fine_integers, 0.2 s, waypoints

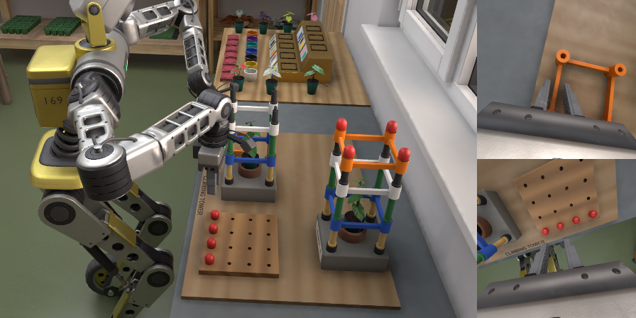R 311 -319 165, -1 0 -100, -31 -95 0, 30. L 423 141 30, 52 -9 -85, -18 -98 0, 25. Base. Camera 221 -1229 854, 13 82 -56, 99 -14 3
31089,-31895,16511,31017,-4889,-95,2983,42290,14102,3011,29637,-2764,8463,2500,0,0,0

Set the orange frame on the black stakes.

31084,-31837,16558,31078,-4907,70,2983,42299,14095,3062,29636,-2756,8456,0,-19,-11,1
